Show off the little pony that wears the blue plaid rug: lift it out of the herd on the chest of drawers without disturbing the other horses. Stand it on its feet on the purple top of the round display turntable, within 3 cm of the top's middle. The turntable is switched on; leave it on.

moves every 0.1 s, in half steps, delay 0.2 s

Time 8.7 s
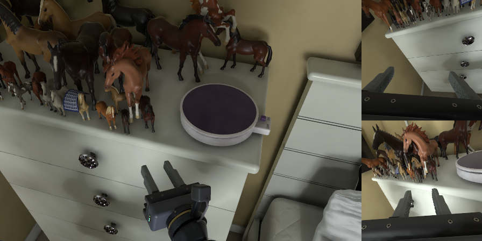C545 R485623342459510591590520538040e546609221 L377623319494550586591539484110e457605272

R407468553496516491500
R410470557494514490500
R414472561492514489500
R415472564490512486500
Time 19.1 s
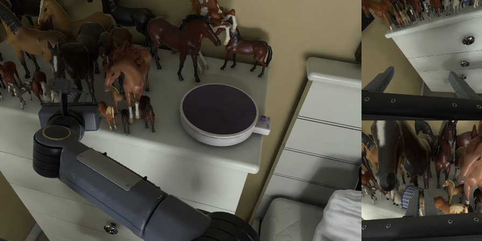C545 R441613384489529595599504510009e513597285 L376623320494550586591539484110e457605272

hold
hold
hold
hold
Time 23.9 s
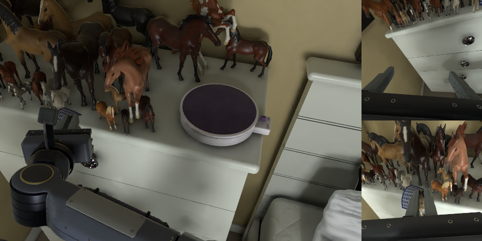C545 R443609361489529595599504510009e520594273 L376623320494550586591539484110e457605272

hold
hold
hold
hold
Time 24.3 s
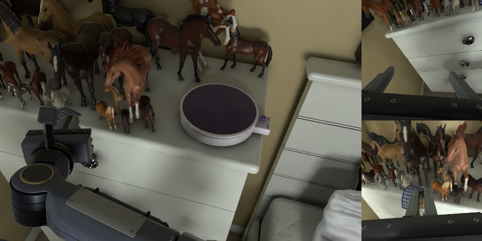C545 R443610361489529595599504510009e520594273 L376623320494550586591539484110e457605272

hold
hold
hold
hold
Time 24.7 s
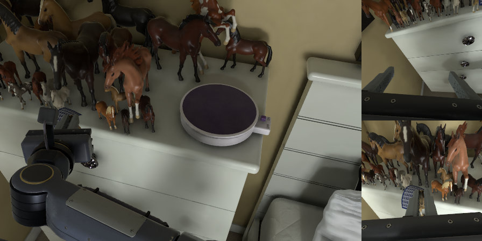C545 R443610361489529595599504510009e520594273 L376623320494550586591539484110e457605272

hold
hold
hold
hold
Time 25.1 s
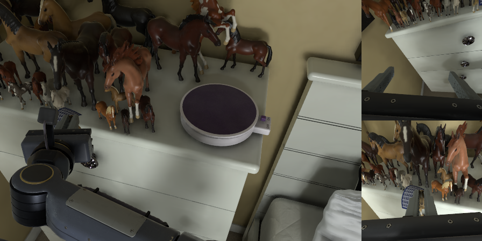C545 R443610361489529595599504510009e520594273 L376623320494550586591539484110e457605272

hold
hold
hold
hold
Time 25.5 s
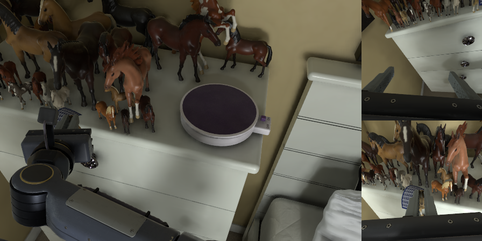C545 R443610361489529595599504510009e520594273 L376623320494550586591539484110e457605272

hold
hold
hold
hold
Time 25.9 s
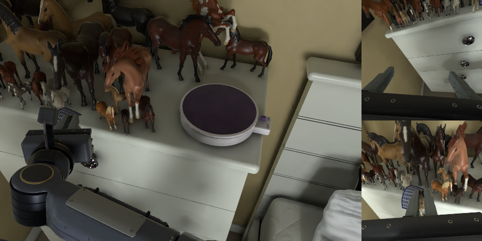C545 R443610361489529595599504510009e520594273 L376623320494550586591539484110e457605272

hold
hold
Re503502506
Re509506521
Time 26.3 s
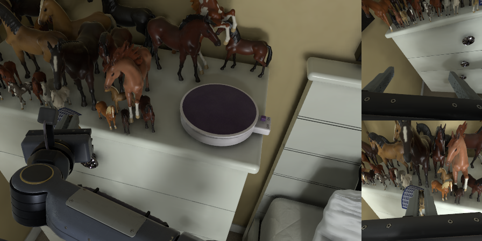C545 R443610361489529595599504510009e520594273 L376623320494550586591539484110e457605272

R500500500e513508532
Re514510534
Re514512534
Re514514539
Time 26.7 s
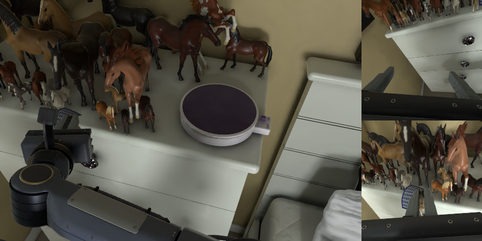C545 R443610361489529595599504510009e522595278 L376623320494550586591539484110e457605272

Re513516540
Re511516544
Re511520548
Re508522549
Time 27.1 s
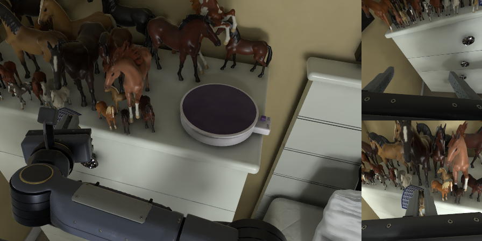C545 R443610361489529595599504510009e524599286 L376623320494550586591539484110e457605272

R501500498e507526551
R504498493502500501500e508518531
R510496485e513506505
R520492474e521496482
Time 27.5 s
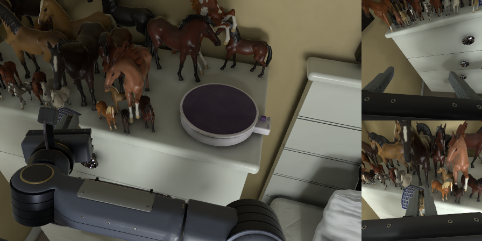C545 R443610361489529595599504510009e526603296 L376623320494550586591539484110e457605272

R529490466
R539488460
R549486458
R559486461
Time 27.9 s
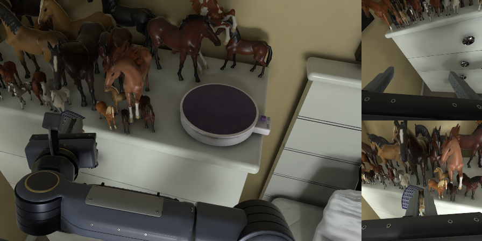C545 R447608356489529595599505510009e532602289 L376623320494550586591539484110e457605272

R566486464
R568488470e552498414
R565488475e551508436
R564490481e555520468
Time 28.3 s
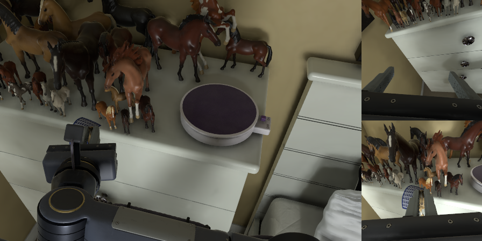C545 R460606348489529595599505510009e543600273 L377623320494550586591539484110e457605272

R566492485
R573490486
R575488485
R578486484
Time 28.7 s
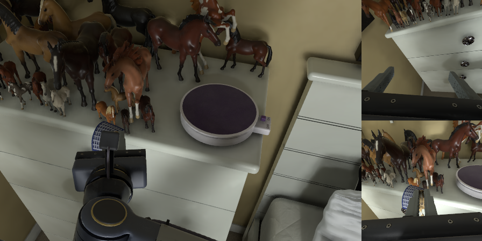C545 R473604344489529595599504511009e555606271 L376623320494550586591539484110e457605272

R576488483
R577488486
R575488490
R576490497
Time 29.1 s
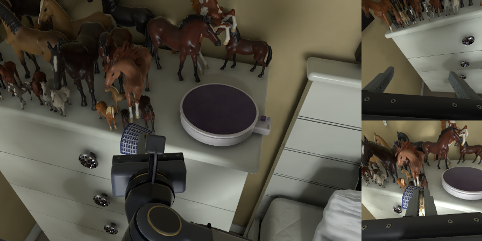C545 R489601341488529595599505511009e567617277 L377623320494550586591539484110e457605272

R574492505
R572492517
R571492528
R564494538
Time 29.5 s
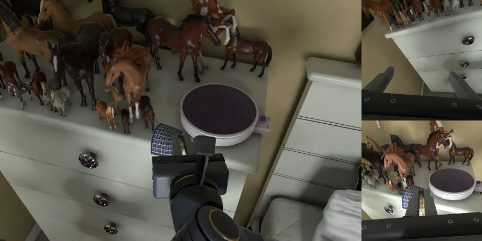C545 R502600340489529595599505511009e574625278 L377623320494550586591539484110e457605272

R555496547
R547498556
R539500563
R533502567
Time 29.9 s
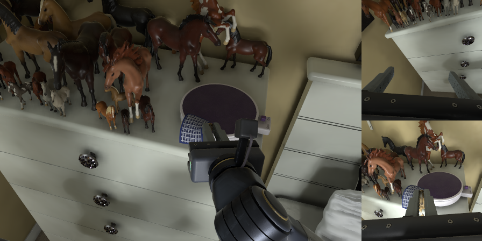C545 R517598349489529595599505510009e580635281 L377623320494550586591539484110e457605272

R527500568
R525500569
R524500567
R522502561
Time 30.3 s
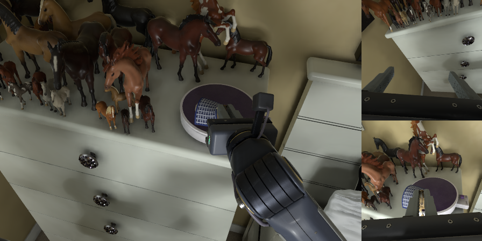C545 R525599363489529595599505510009e580638285 L377623320494550586591539484110e457605272

R520502553
R517504545
R514508539
R510512532
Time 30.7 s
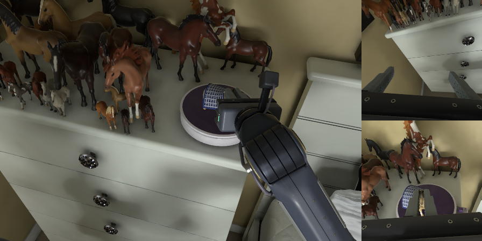C545 R529600376489529595599505510009e579639289 L377623320494550586591539484110e457605272

R506514523
R502512513
R500506504
hold
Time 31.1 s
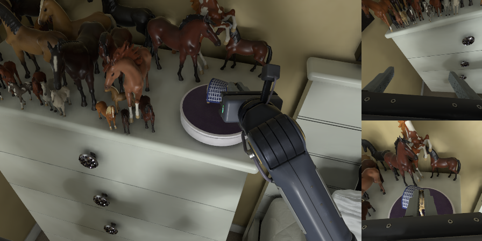C545 R532602382489529595599505510009e579641291 L377623320494550586591539484110e457605272

hold
hold
hold
R496498498
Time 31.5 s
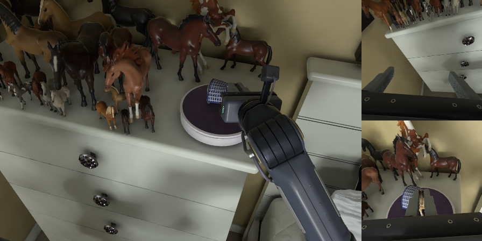C545 R532603383489529595599505510009e580642291 L377623320494550586591539484110e457605272

R495498497
hold
hold
hold
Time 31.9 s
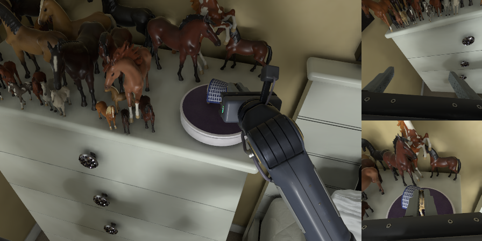C545 R532603383489529595599505510009e579642291 L377623320494550586591539484110e457605272

hold
hold
hold
hold
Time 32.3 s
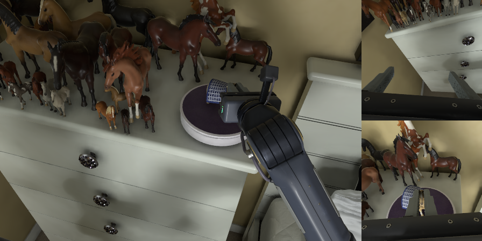C545 R532603383489529595599505510009e579642291 L377623320494550586591539484110e457605272

hold
hold
hold
hold
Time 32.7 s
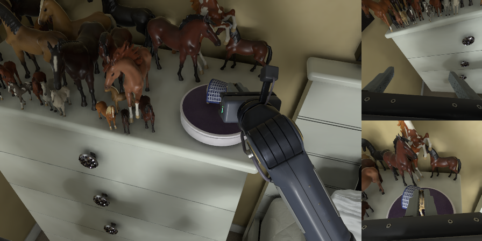C545 R532603383489529595599505510009e579642291 L377623320494550586591539484110e457605272

hold
hold
hold
hold
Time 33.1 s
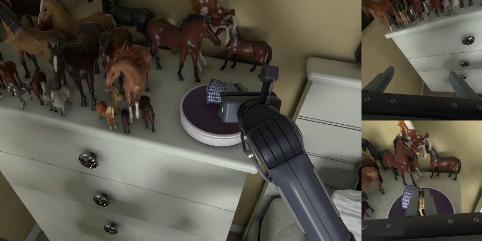C545 R532603383489529595599505510009e579642291 L377623320494550586591539484110e457605272

hold
hold
hold
hold
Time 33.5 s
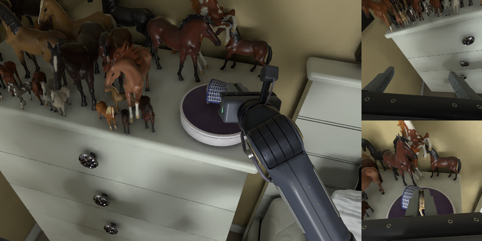C545 R532603383489529595599505510009e579642291 L377623320494550586591539484110e457605272

hold
hold
hold
hold
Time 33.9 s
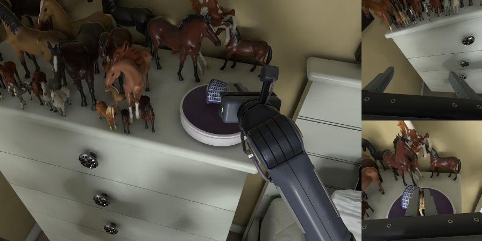C545 R532603383489529595599505510009e579642291 L377623320494550586591539484110e457605272

hold
R498500499
R498502499e501508507
R496504498
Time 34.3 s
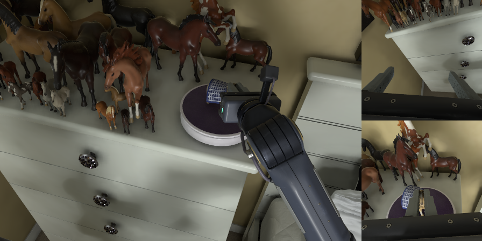C545 R532603383489529595599505510009e579642291 L377623320494550586591539484110e457605272

R496504498
hold
R497500496500498500531
hold
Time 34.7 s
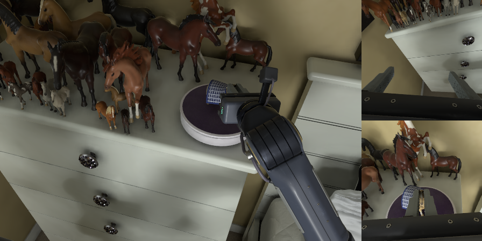C545 R532604383489529595599505510009e580643292 L377623320494550586591539484110e457605272

hold
hold
hold
hold
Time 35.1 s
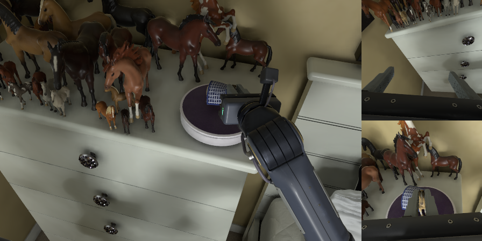C545 R532604383488529595599505511026e580643292 L377623320494550586591539484110e457605272

R498496495500500500530
R500488473
R505478446
R507468422
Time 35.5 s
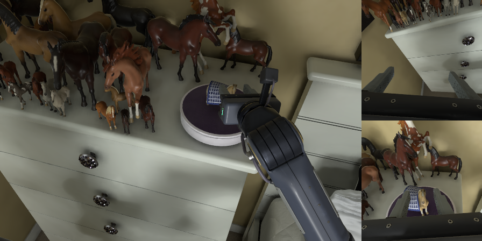C545 R532604382488529595599505511061e580643291 L377623320494550586591539484110e457605272

R507464413
R507466413
R507468418
R506474433e503490477
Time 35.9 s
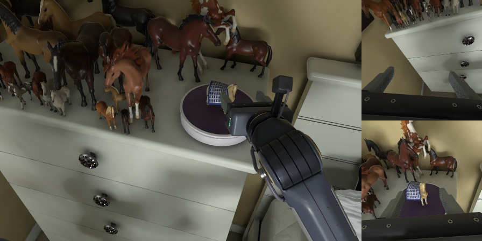C545 R534598367488529595599505511070e583640282 L377623320494550586591539484110e457605272

R502480454e500492487
R499490477e498496495
R499496493
hold
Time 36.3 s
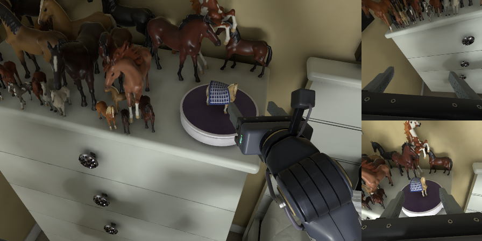C545 R535593355488529595599505511070e583639278 L377623320494550586591539484110e457605272

hold
hold
hold
hold
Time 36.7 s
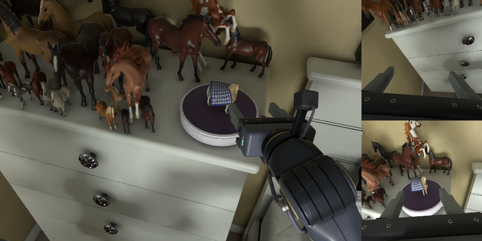C545 R535593354488529595599505511070e583639278 L377623320494550586591539484110e457605273

hold
hold
hold
hold
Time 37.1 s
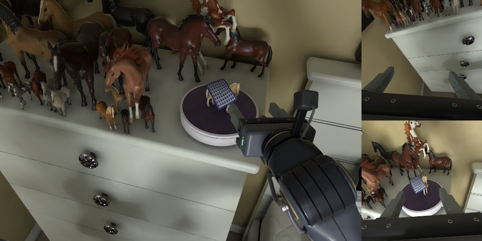C545 R535593354488529595599505511070e583639278 L377623320494550586591539484110e457605273

hold
hold
hold
hold
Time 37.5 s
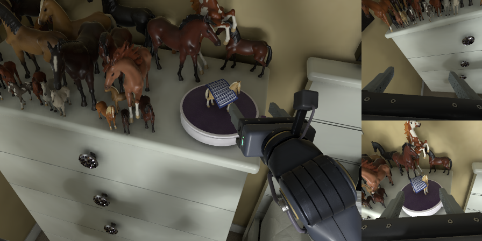C545 R535593354488529595599505511070e583639278 L377623320494550586591539484110e457605273

hold
hold
hold
hold
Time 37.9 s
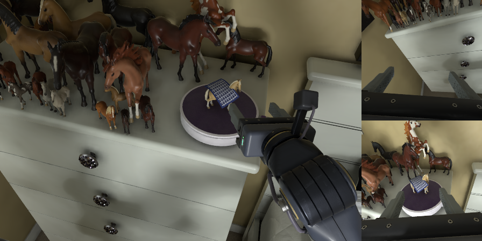C545 R535593354488529595599505511070e583639278 L377623320494550586591539484110e457605273

hold
hold
hold
hold
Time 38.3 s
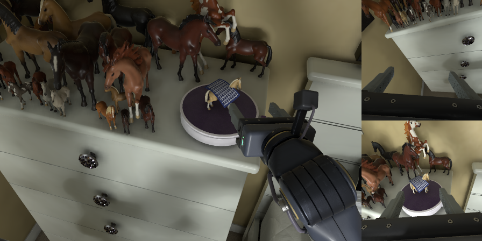C545 R535593354488529595599505511070e583639278 L377623320494550586591539484110e457605273

hold
hold
hold
hold
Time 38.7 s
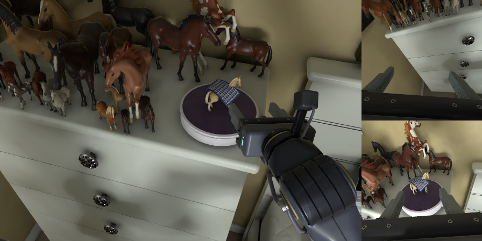C545 R535593354488529595599505511070e583639278 L377623320494550586591539484110e457605273

hold
hold
hold
hold
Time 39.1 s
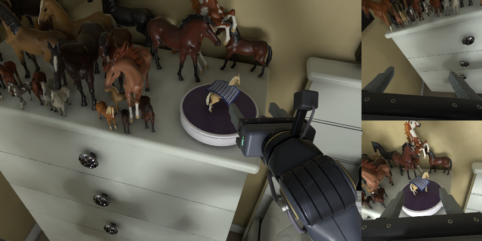C545 R535593354488529595599505511070e583639278 L377623320494550586591539484110e457605273

hold
hold
hold
hold
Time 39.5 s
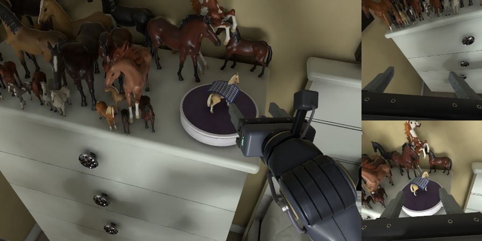C545 R535593354488529595599505511070e583639278 L377623320494550586591539484110e457605273

hold
hold
hold
hold
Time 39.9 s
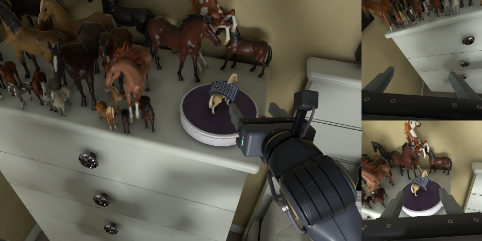C545 R535593354488529595599505511070e583639278 L377623320494550586591539484110e457605273

hold
hold
hold
hold
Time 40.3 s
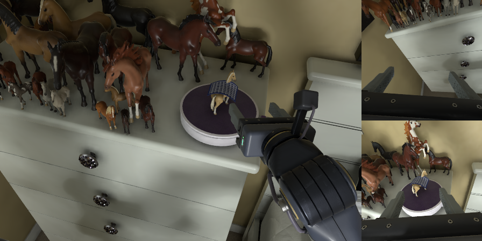C545 R535593354488529595599505511070e583639278 L377623320494550586591539484110e457605273

hold
hold
hold
hold
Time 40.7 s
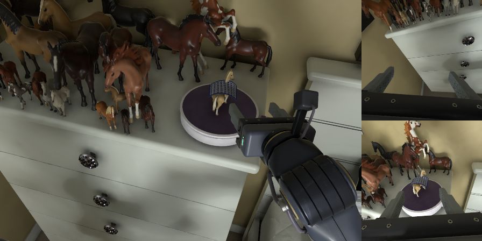C545 R535593354488529595599505511070e583639278 L377623320494550586591539484110e457605273

hold
hold
hold
hold
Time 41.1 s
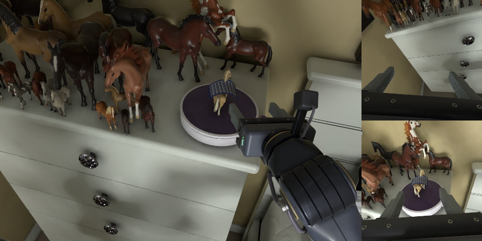C545 R535593354488529595599505511070e583639278 L377623320494550586591539484110e457605273

hold
hold
hold
hold
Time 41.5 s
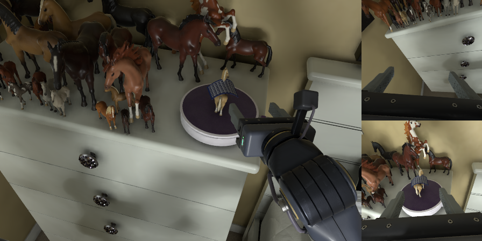C545 R535593354488529595599505511070e583639278 L377623320494550586591539484110e457605273

hold
hold
hold
hold
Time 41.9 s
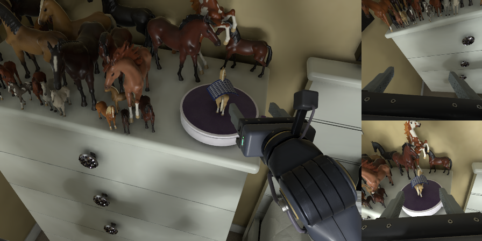C545 R535593354488529595599505511070e583639278 L377623320494550586591539484110e457605273

hold
hold
hold
hold
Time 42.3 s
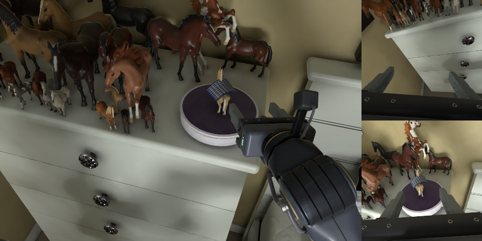C545 R535593354488529595599505511070e583639278 L377623320494550586591539484110e457605273

hold
hold
hold
hold
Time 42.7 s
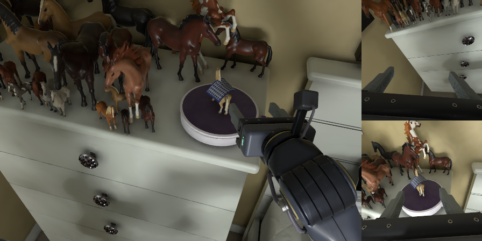C545 R535593354488529595599505511070e583639278 L377623320494550586591539484110e457605273

hold
hold
hold
hold
